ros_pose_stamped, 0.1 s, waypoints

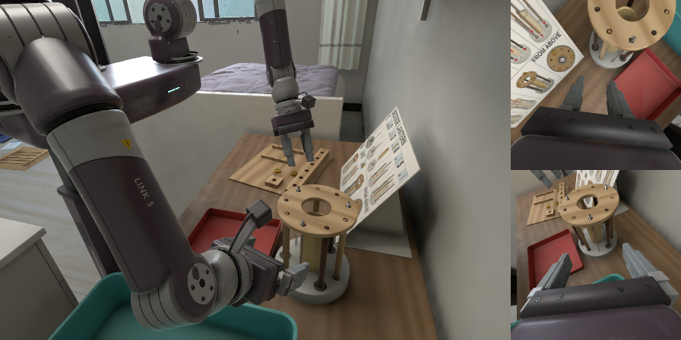R 508 -109 226, 5 82 -57, 100 -7 -1, 94. L 416 213 230, 39 -27 -88, -65 -76 -6, 42. Base. Camera 666 -402 598, -46 72 -52, 86 51 -4
right_pose: {position: {x: 0.5076, y: -0.1090, z: 0.2256}, orientation: {x: -0.649, y: -0.603, z: -0.337, w: 0.320}}
right_gripper: {position: 0.0940}
left_pose: {position: {x: 0.4157, y: 0.2129, z: 0.2295}, orientation: {x: 0.907, y: -0.343, z: 0.236, w: 0.057}}
left_gripper: {position: 0.0422}
base: {forward: 0.0000, left: 0.0000, turn_left: 0.000}

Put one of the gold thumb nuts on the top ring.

right_pose: {position: {x: 0.5077, y: -0.1092, z: 0.2256}, orientation: {x: -0.654, y: -0.598, z: -0.338, w: 0.317}}
left_pose: {position: {x: 0.4001, y: 0.2655, z: 0.2130}, orientation: {x: 0.934, y: -0.285, z: 0.212, w: 0.036}}
